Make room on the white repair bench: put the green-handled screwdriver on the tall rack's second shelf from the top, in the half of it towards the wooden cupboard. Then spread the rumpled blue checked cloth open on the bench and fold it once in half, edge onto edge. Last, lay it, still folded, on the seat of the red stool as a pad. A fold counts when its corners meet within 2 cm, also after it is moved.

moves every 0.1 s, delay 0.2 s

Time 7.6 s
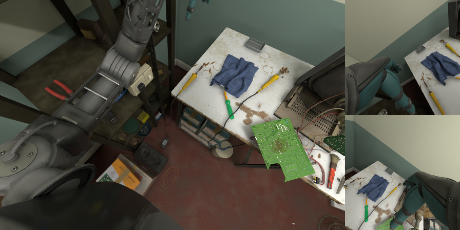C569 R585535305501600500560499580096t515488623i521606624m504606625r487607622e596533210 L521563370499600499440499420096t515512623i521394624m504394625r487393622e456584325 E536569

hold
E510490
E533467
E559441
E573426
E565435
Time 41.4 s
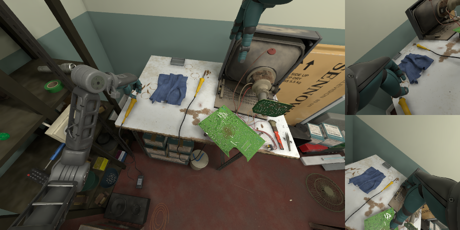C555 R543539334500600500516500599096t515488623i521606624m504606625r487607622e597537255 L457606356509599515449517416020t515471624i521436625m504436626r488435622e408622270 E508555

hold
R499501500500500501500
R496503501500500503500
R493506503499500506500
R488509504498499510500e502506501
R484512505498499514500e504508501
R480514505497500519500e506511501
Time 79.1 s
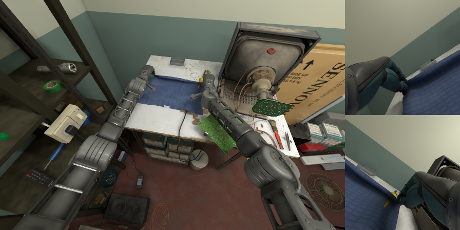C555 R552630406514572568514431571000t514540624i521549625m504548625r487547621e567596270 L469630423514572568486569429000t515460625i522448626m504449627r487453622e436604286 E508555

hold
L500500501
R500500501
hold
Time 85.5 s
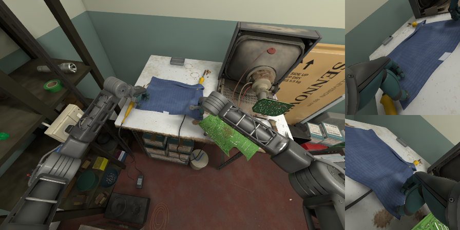C555 R539632352501600500511500599040t515519624i521574625m504574626r487575621e598592260 L457633370500600500451500413040t515481624i521425626m504425626r488425622e402612275 E508555

R501480507m500500499 L494480508
hold
hold
hold
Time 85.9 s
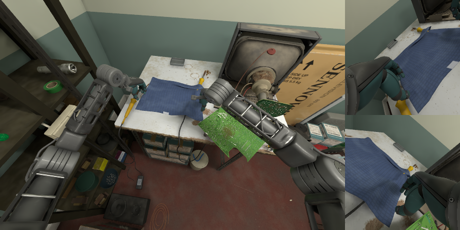C555 R539625355500600500511500599040t515519624i521574625m504574625r487575621e596588261 L455626373500600500451500413040t515481624i521425626m504425626r488425622e403608278 E508555

R498511493500499500500e505502496 L497511495500503500500e492503494
R496522487500498500500 L494522490500505501500
R496525487 L495525490500504501500
R499518493 L498518495500502500500
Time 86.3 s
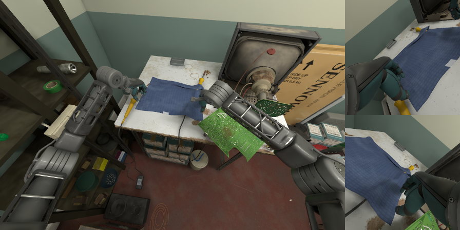C555 R538629352501600500510500599041t515519624i521574625m504574625r487575621e598590260 L454631371500600500448500415040t515481624i521425626m504425626r488425622e400610276 E508555

R501512500 L501512501
R501510502 L501511502
R499512501 L500512500
R499512499 L499512499
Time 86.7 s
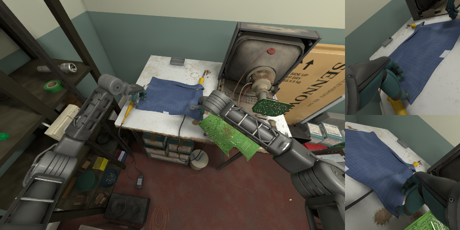C555 R538635351501600500510500600041t515519624i521574625m504574625r487575621e598593259 L454637370500600500446500416040t515481624i521425626m504425626r488425622e399612274 E508555

R500508499 L500508499
Rt501501500
L500501500
Rm500500501
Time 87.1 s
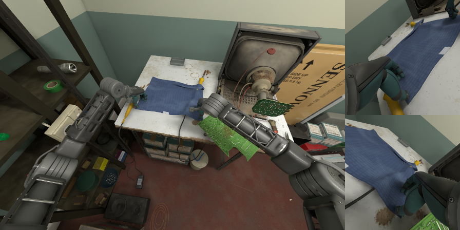C555 R538638351500600500510499600040t514518624i521573625m504574625r487575621e598594259 L454640370500600500446500416040t515481624i521425626m504425626r488425622e399613273 E508555

R500503499i500501500
Ri500501500
hold
Ri500502500 L500502499
Rt500505500i500496500m500495500r500495500 Lt500495500i500506500m500505500r500505500
hold
Rm500495500 Lt500495500i500506500m500505500r500505500
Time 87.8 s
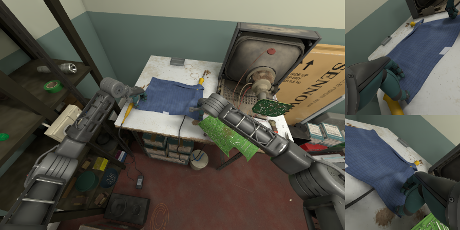C555 R538638351500600501510499600039t515520624i521574625m504573625r487574621e598594259 L454640370500600500446500416039t515481625i521426626m504426626r488426622e399613273 E508555

Rt500504500i500496500m500495500r500495500 Lt500495500i500506500m500506500r500505500
Rt500504500i500496500m500495500 Lt500495500i500506500m500505500r500505500
Rt500504500i500496500m500495500r500495500 Lt500495500i500506500m500506500r500505500
Rt500505500i500496500m500495500r500495500 Lt500495500i500507500m500506500r500505500
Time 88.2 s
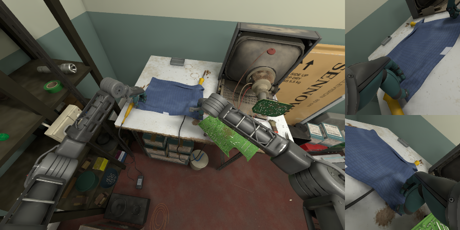C555 R538638351500600500510500600028t515524624i521568625m504566625r487567621e598594259 L454640370500600500446500416026t515475625i521434626m504434626r488433622e399613273 E508555

Rt500505500i500496500m500495500r500495500 Lt500495500i500507500m500506500r500505500
Rt500505500i500496500m500495500r500495500 Lt500495500i500507500m500506500r500505500
Rt500505500i500496500m500495500r500495500 Lt500495500i500507500m500506500r500505500
Rt501505500i500496500m500495500r500495500 Lt500494500i500507500m500506500r500505500
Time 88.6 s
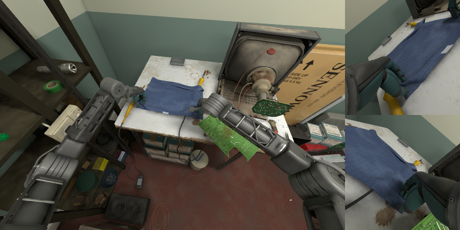C555 R538638351500600500510500600018t514528624i521563625m504560625r487561621e598594259 L454640370500600500446500416013t515469625i521442626m504441626r488439622e399613273 E508555

Rt501505500i500496500m500495500r500495500 Lt500494500i500508499m500506500r500505500
Rt501505500i500496500m500495500r500495500 Lt500494500i500508498m500506500r500505500
Rt500505500i500496500m500495500r500495500 Lt500494499m500506499r500505500
Rt500505500i500496500m500495500r500495500 Lt500493499m500506499r500505500
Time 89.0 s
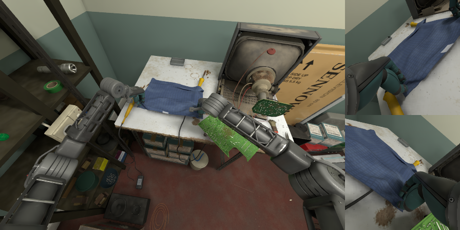C555 R538638351500600500510500600008t515533625i521558625m504555625r487555622e598594259 L454640370500600500446500416001t515464625i521450626m504448626r487445622e399613273 E508555

Rt500506500i500496500m500495500r500495500 Lt502481493i499511496m500506497r500506500
Rt500506500i500496500m500495500r500495500 Lt504465483i497521490m501510494
Rt500502500i500495500 Lt507453472i496529484m501514491
Ri500494499 Li495528484
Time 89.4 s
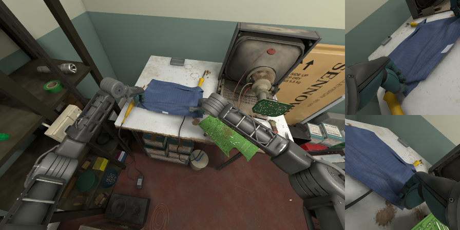C555 R538638351500600500510500600001t515536625i521554626m504550626r487549622e598594259 L454640370500600500446500416000t515463625i522450626m504449626r487452622e399613273 E508555

Ri500493499
Rt501514496i499494498m501496498
Rt503531487i498486493m501491495
Rt506546476i497477488m501487492 Lm500516491
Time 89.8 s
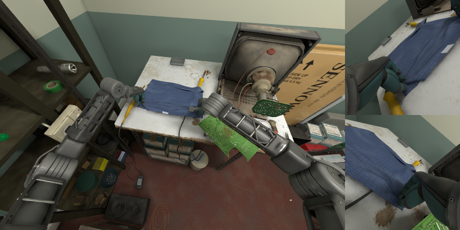C555 R538638351500600500510500600000t515535626i521551626m504549626r487547622e598594259 L454640370500600500446500416000t515463625i522450626m505449626r487452622e399613273 E508555

Rt508549471i498474486m502485491
hold
hold
Rt506547471i497473485
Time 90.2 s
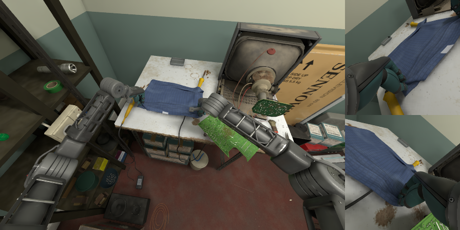C555 R538638351500600500510500600000t516538625i521552626m503548626r487547622e598594259 L454640370500600500446500416000t515463625i522450626m505449626r487453622e399613273 E508555

Rt506547471i497472485
hold
R501501499 L500500499
R502488501 L502485500500498500500
R503472504500501500500 L505468501500495500500t507454472
R504460507500502500500e500481506 L507457503500494500500t505459478i496525486m500514492
R504458507e500479506 L507455503501494500500t504464483i496522489m500512494
